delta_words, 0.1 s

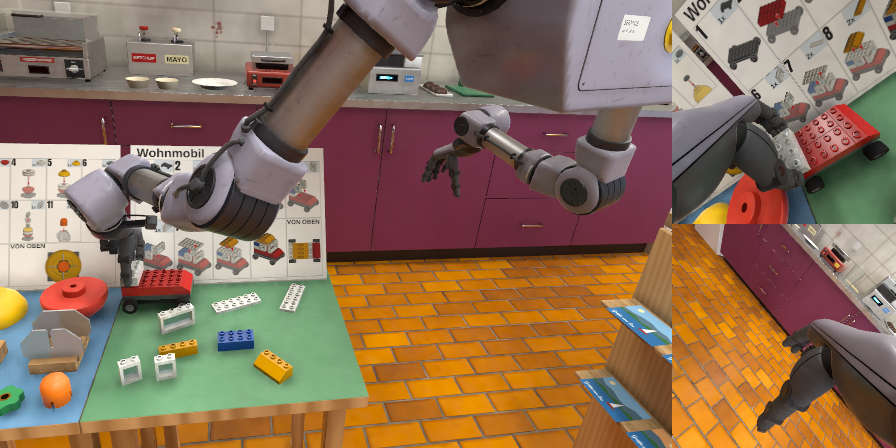R 315 448 1223, 0 100 0, -52 0 86, 96, tips 15 -12 123, 26 105 124, 5 106 125, -16 106 122, -40 102 103. L -366 524 830, 0 100 0, 16 0 -99, 57, tips 16 -8 124, 24 -81 125, 5 -81 125, -12 -43 56, -28 -40 51. Base. Camera 597, 3 43 90, 100 -7 0

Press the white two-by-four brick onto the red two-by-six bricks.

R near 1 L away 1 tipaway 0 close 15t504458490i498521496m500520495r500500500l500500500 B500500500
